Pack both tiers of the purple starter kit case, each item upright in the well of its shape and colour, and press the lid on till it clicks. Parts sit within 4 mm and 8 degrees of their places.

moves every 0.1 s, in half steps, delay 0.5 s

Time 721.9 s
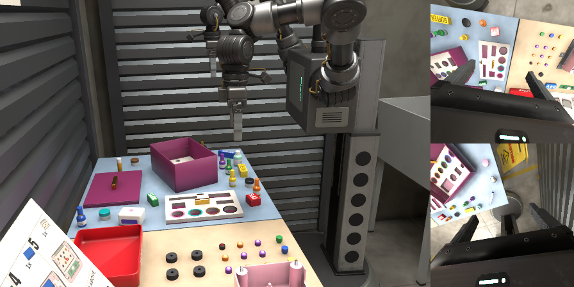C519 R497558620500600500495500600110e551475667 L514578493500600500504500400110e576496485

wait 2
L504500498
L506500494502498501500
L509500489503496502500
L514500485505494503500
L518500483505492503500e531508485
L522502481507492504500e537508483
L526504479507492504500e542514479
L530506479508490505500e548522474
L530510479510488507500e551528473
L531516482513488506500e553534470
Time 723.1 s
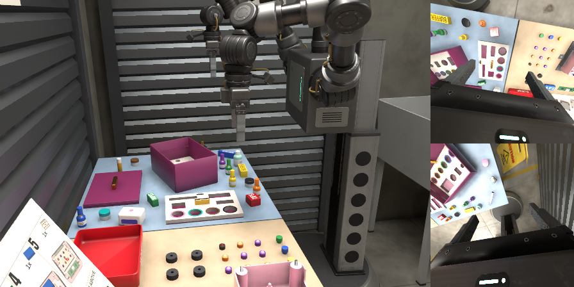C519 R497558620500600500495500600110e551475667 L515578491499600502507502400110e579498482

L531522485515490507500e551540469
L531526489517492506500e552548467
L528530497519492507500e551556466
L524534504521494509500e546562465
L518538512522496507500
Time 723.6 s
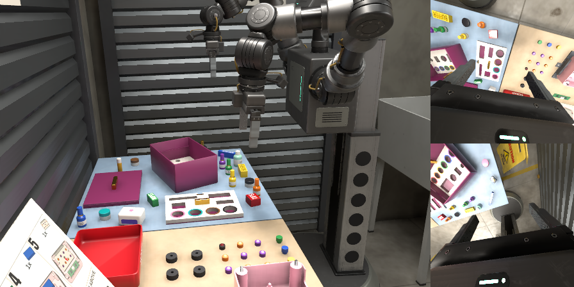C519 R497558620500600500495500600110e551475667 L522579485493599509515510402110e590502477

L515542521525498506500
L508544532525500506500
L500542540523504508500e516584472
L494542551525508509500e503590473
L487538561526510507500e489590476
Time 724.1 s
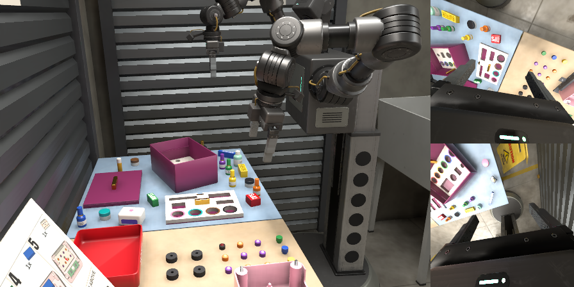C519 R497558620500600500495500600110e551475667 L529586483485596524521527406110e603515468

L481534571525514506500e475586479
L475528579522518507500e463580483
L472522587519522507500e451572487
L472514591516524508500e441564493
L473506594515528507500e433558497
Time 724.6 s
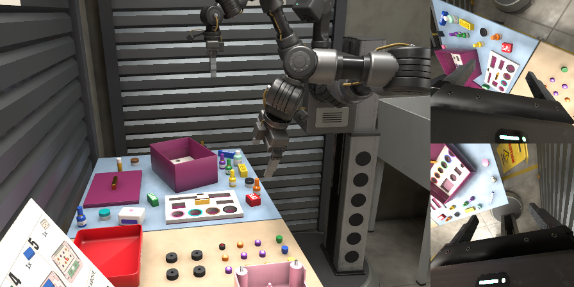C519 R498558620500600500495500600110e551476667 L531597492480587544517548414110e608536460

L474500595512530508500e423546501
L476496592507530507500e419528505
L480494590504530505500e414514511
L485490583500528504500e415500514
L488492573493526503500e416486520
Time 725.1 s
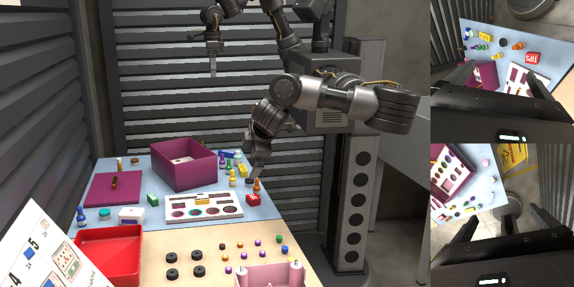C519 R497558620500600500495500600110e551476667 L525604512484576563500563423110e598555456

L490494563488522500500e415476521
L491496551485518497500e421466523
L493496541481514497500e428456527
L495498530477512499500e437444531
L495498518474510500500e444440531
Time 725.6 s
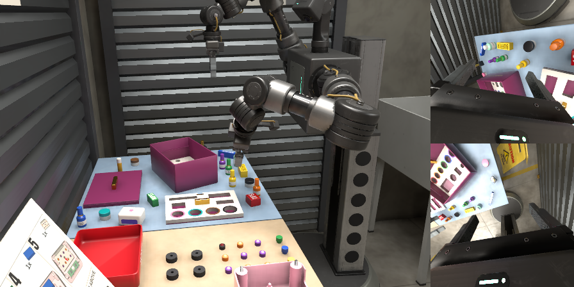C519 R497558620500600500495500600110e551475667 L519603535498572569477567429110e577562459

L495498508472506499500e452434533
L493496500471502500500e461430534
L493494493470502502500e468428534
L491492487472500503500e476430534
L493490481472498503500e483430534
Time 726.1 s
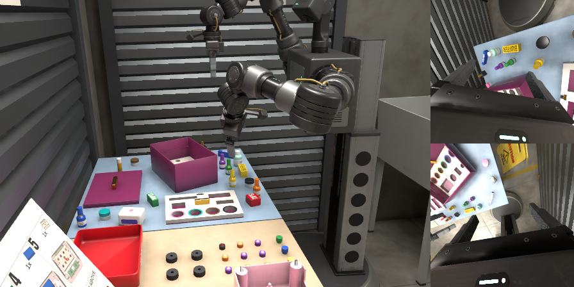C519 R497558620500600500495500600110e551476667 L517602547509582557467557425110e557553465

L494486477472496503500e490432534
L493486474473496504500e495436533
L493484474475496505500e499440531
L493484474477494506500e502446527
L495484475480494506500e504452524
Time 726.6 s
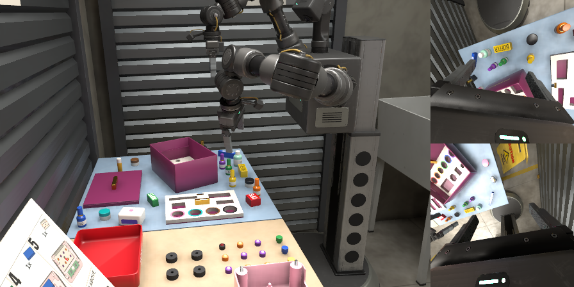C519 R497558620500600500495500600110e551475667 L516601547510593535464536414110e548535474

L496486476483494504500e506460520
L495486478486496503500e507466519
L496488481488496504500e507472514
L497490486491496503500e507478512
L498492492493498503500e505484508
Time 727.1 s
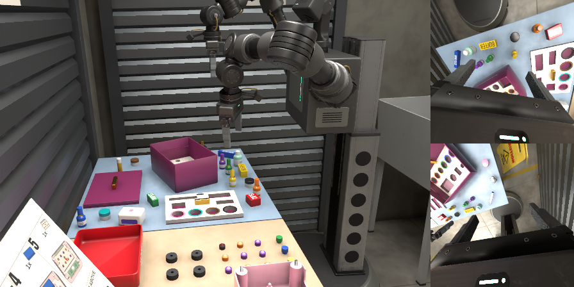C519 R497558620500600500495500600110e551476667 L514597541504599513467514407110e547519482

L500496496
hold
hold
hold
L499514502500498500460
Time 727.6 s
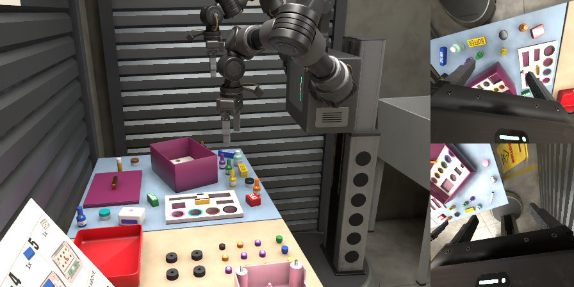C519 R497558620500600500495500600110e551476667 L513594536501600501470502404110e549511486

L499532502500498500460
L500564500500500500460
L500588500500500500460
L500594500500500500460e461550498
L500584500500500500466e467542500
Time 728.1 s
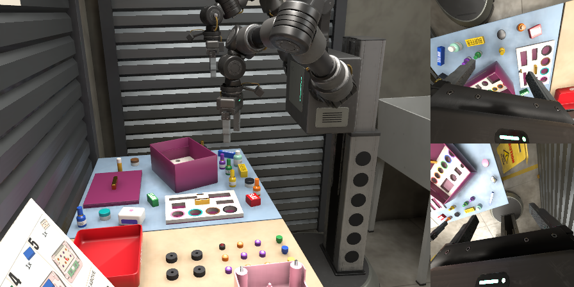C519 R497558620500600500495500600110e551476667 L513594535500600500471500404110e549510487

L502560501
L502536501
L500516500
hold
hold
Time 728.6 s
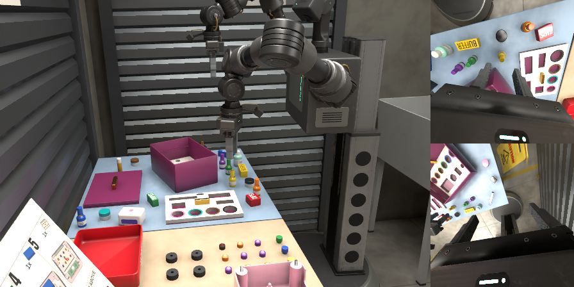C519 R497558620500600500495500600110e551475667 L512612535500600500471500404040e542519486

hold
hold
L502510501
L502522501
L502532501
L502534501
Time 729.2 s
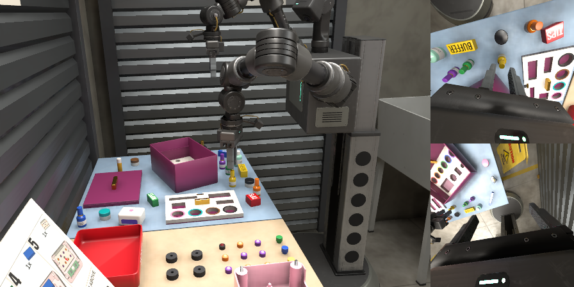C519 R497558620500600500495500600110e551475667 L512620535500600500471500404027e538525486

L502528501
L500518500500500500492
L500510500
hold
L500502500500500500492
L500500500
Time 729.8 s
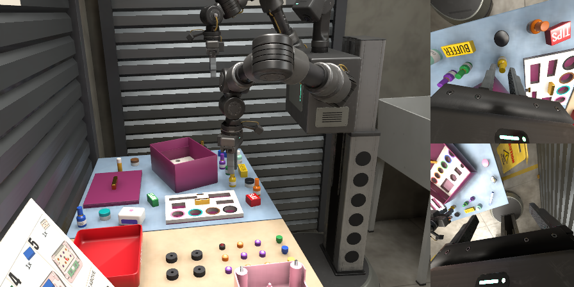C519 R497558620500600500495500600110e551475667 L513625535500600500471500404027e536528486

L500500500500500500495
hold
L500500500500500500495
hold
hold
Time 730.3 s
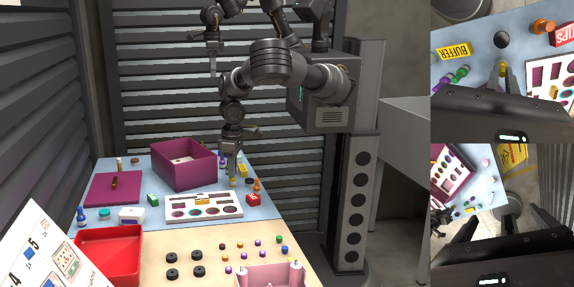C519 R497558620500600500495500600110e551475667 L513628535500600500471500404013e535530486

L500486500
L500470500
L500444500
L499422502e529446502
L491404503e533436507
L480400506e528438516
L456408512500502500500e510448528
L434424517e489456543
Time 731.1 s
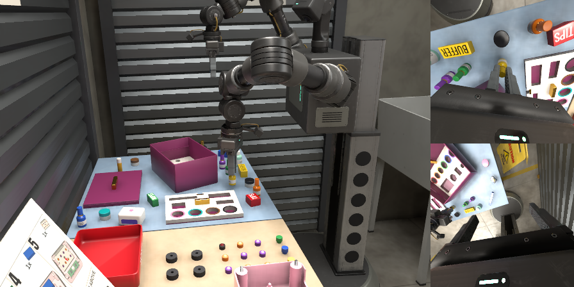C519 R497558620500600500495500600110e551475667 L513625535500600500471500404013e536529486

L414452523500504500500e465472554
L401476524e450486563
L397496526500504500500e442498567
L396504525500504500500
L396510525499504502500
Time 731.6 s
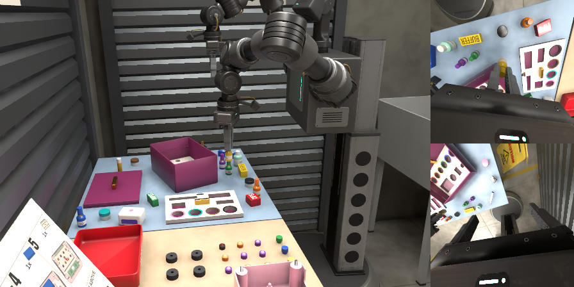C519 R498558620500600500495500600110e551476667 L508603536500600500471500404013e543515488

L398512525499504502500
L409516522
L427518517499502502500
L453518510499502502500
L475516505
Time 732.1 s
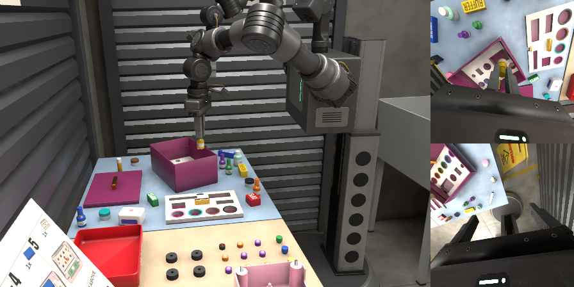C519 R497558620500600500495500600110e551475667 L484596543501600500468501405013e531511504

L490510501
L497504501
hold
hold
hold
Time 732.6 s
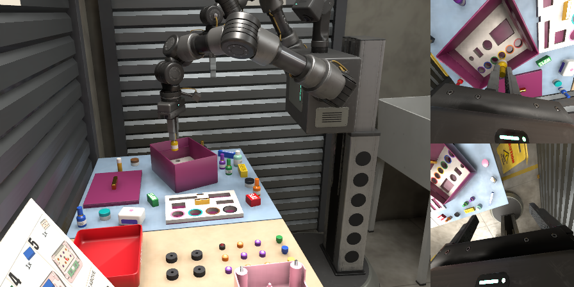C519 R497559620500600500495500600110e551475667 L464600548501600500465500406013e518517521

hold
L500514500
L502530501e496512495
L502554501e491524492
L503568499
L502572501
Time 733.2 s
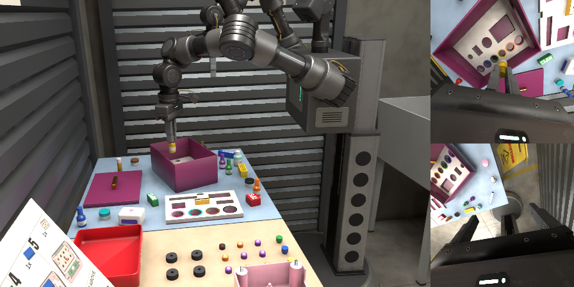C519 R497558620500600500495500600110e551475667 L463601548500600500465500406013e518518522

L500562500e484554485
L500546500e490542486
L501534498
L502528501
L502528501
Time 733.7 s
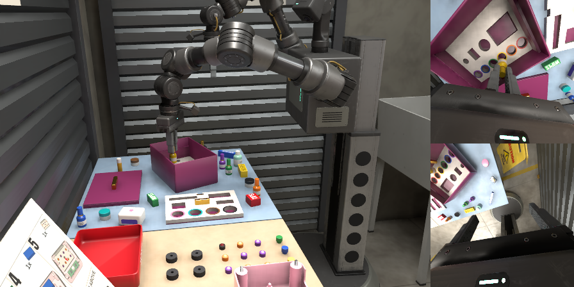C519 R497558620500600500495500600110e551475667 L463613548501600500465500406013e516522521

L499526502
L500522500
hold
hold
L500502500
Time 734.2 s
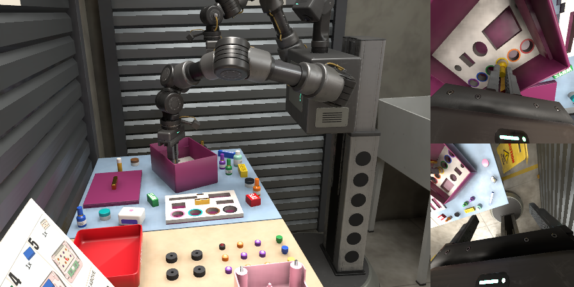C519 R498558620500600500495500600110e551476667 L463624548501600500465500406013e513532518

hold
hold
L500502500500500500510
L500502500500500500506
hold
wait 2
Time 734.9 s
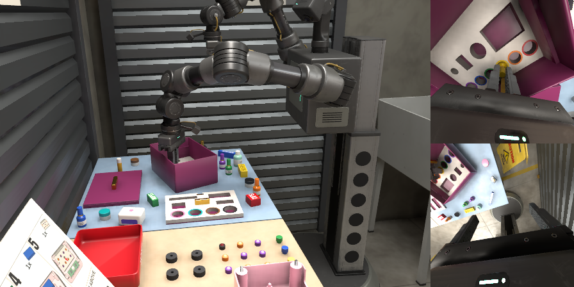C519 R498558620500600500495500600110e551476667 L463627548500600500465500406013e512534518

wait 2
L500486500
L502470501
L508444505
L518426512500502500500
L543428525500504500500
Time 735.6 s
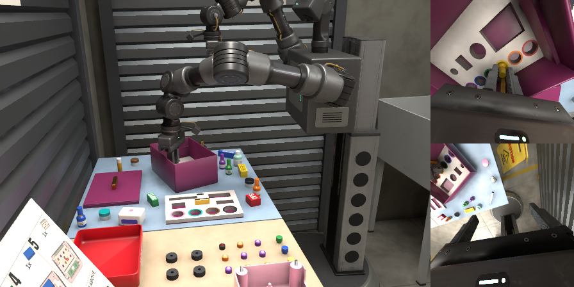C519 R498558620500600500495500600110e551476667 L463627548500600500465500406019e512535518

L567446541500506500508e527452484
L584468550500506500500e524464485
L593482555500508500500e518476488
L595494556501508498500e512486493
L593496555501506498500
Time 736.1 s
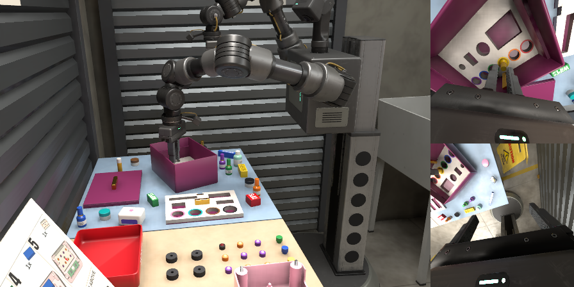C519 R497558620500600500495500600110e551476667 L464617549500600500465500406019e514529518

L595506556501506498500
L588516552501506498500
L567536541501506498500
L543552525
L518548512
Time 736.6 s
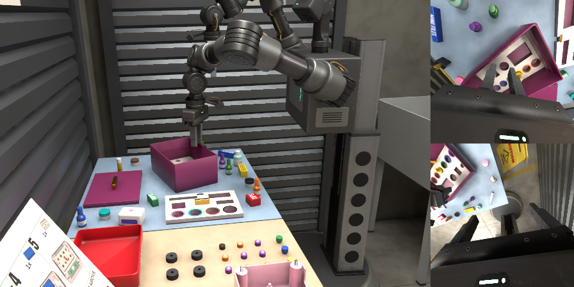C519 R498558620500600500495500600110e551476667 L485609561499600500459499409027e520520514

L507534504e488518507
L502516501
hold
hold
hold
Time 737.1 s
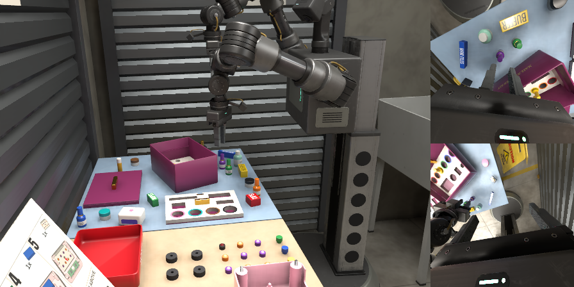C519 R498558620500600500495500600110e551476667 L503615572499600500455500411027e517523517

hold
L502510501
L504520500
L504532500
L502534501
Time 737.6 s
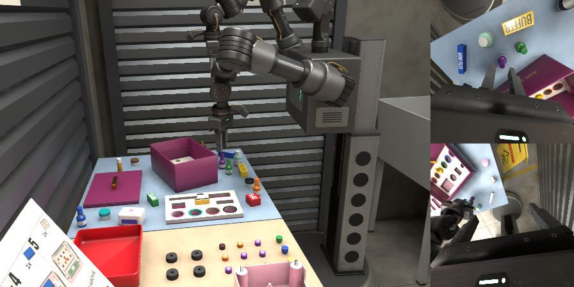C519 R498558620500600500495500600110e551476667 L504620573500600500455500411027e516525518

L500530500
L500518500500502500492
L500508500
L500504500500500500500
L500502500500500500492
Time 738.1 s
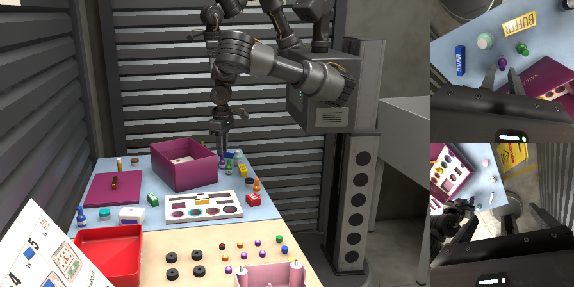C519 R498558620500600500495500600110e551476667 L505623573500600500455500411027e514528518

hold
L502500501500500500494
hold
hold
L500500500
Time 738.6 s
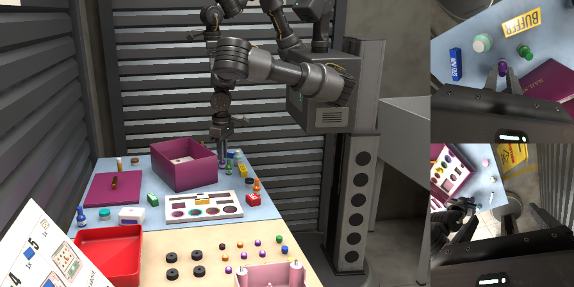C519 R498558620500600500495500600110e551476667 L505628573500600500455500411019e513531518

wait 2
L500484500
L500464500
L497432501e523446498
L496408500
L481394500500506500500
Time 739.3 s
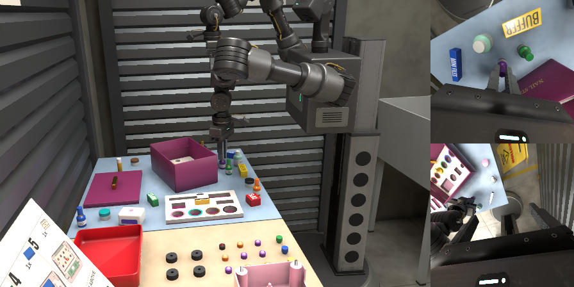C519 R497558620500600500495500600110e551476667 L505628573500600500455500411013e513531518

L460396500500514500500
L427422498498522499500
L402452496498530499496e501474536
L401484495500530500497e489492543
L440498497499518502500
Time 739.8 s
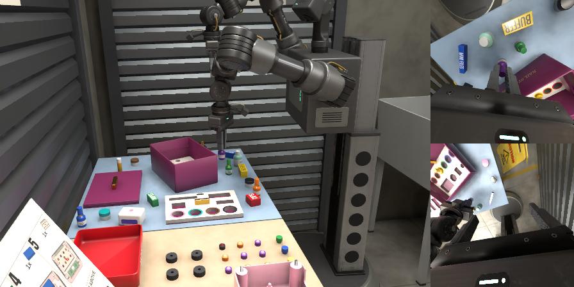C519 R497558620500600500495500600110e551475667 L504616573500600500455500411014e517522517

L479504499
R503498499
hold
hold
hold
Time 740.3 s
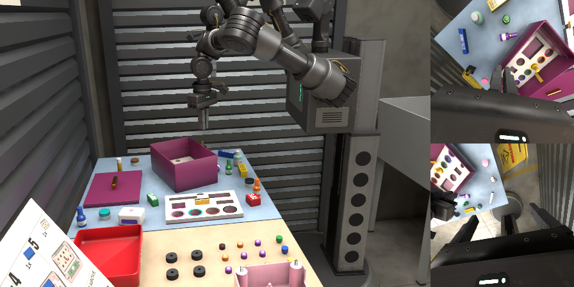C519 R497559620500600500495500600110e551476667 L486599572501600500438501421002e520513523

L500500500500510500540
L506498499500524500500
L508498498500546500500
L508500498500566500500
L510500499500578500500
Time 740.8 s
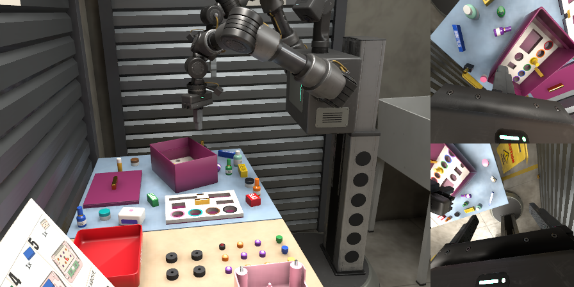C519 R498558620500600500495500600110e551476667 L484599572500600500436500423000e520513524

L511500498500582500500e512482500
L512500496500582500500
L514498497500584500500
L513498499501584498500
L511500498501584498500
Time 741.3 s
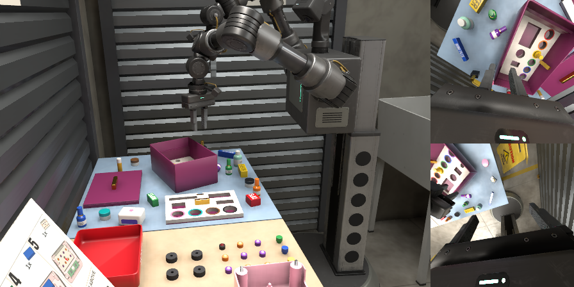C519 R498558620500600500495500600110e551476667 L485599572500600500416500445038e520512524

L511500498500584500500e511484502
L511500498500584500500e512482503
L513500499500584500500e511484505
L513500499500584500500
L511498498500584500500
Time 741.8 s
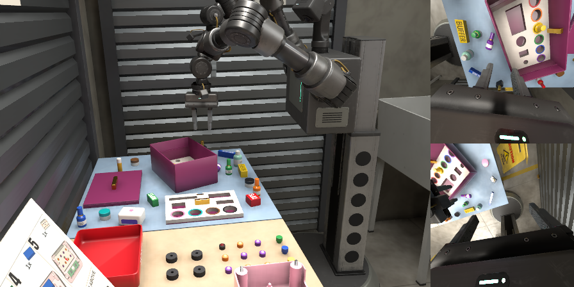C519 R498558620500600500495500600110e551476667 L488599571500600500401500515040e523509523

L511500498500584500500
L512500496500584500500
L512500496500584500500e511484502
L513498499500584500500e512484503
L513498499500584500500
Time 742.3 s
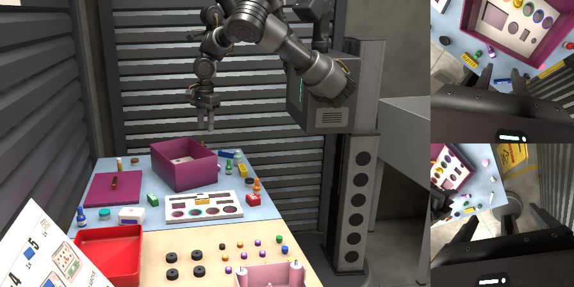C519 R498558620500600500495500600110e551476667 L491599571500600500438500578040e525505524

L511500498500584500500e500506488
L511500498501584498500
L511500498501584498500
L511500498500584500500
L513500499500584500500
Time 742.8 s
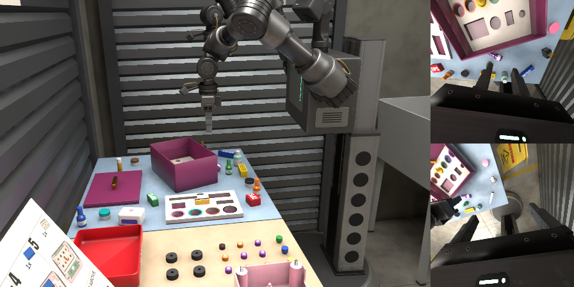C519 R497558620500600500495500600110e551476667 L494599570500600500507500600040e528502524

L513500499500584500500
L511500498500584500500
L512500496500582500500e500504488
L511504498500576500500
L508514498501566498500
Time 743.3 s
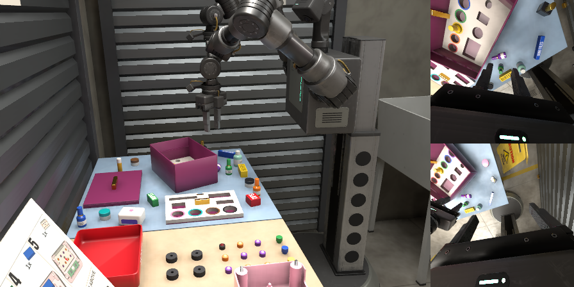C519 R497558620500600500495500600110e551476667 L497599569500600500573500568040e529502522

L507542500501548498500
L504572500500530500500
L503588499500514500500
L501584498e456568495
L500562500e467558493
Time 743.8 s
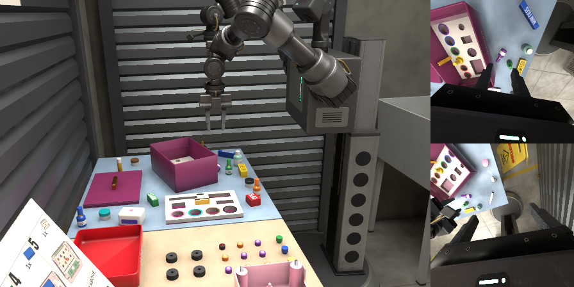C519 R497558620500600500495500600110e551475667 L500599569500600500600500503040e529501520

L500540500
L500518500
hold
hold
hold
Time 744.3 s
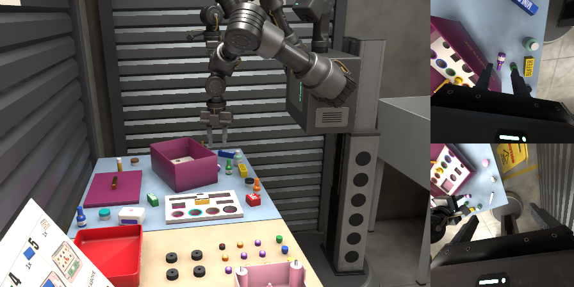C519 R497558620500600500495500600110e551475667 L501616568501600500598499478040e521512520

hold
L502512501
L501526503
L499542502
L499548502
L499550502
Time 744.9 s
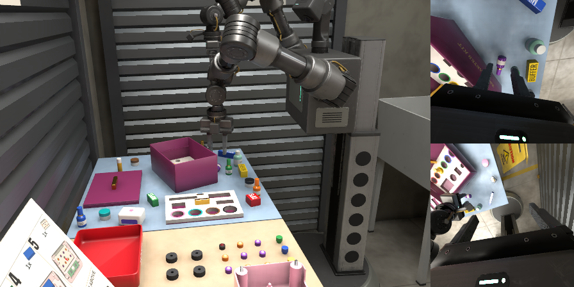C519 R497558620500600500495500600110e551476667 L501621568500600500598500478040e518517520

L499544502
L500532500
L500520500
L504520500499500497492e492524497
Le493522496
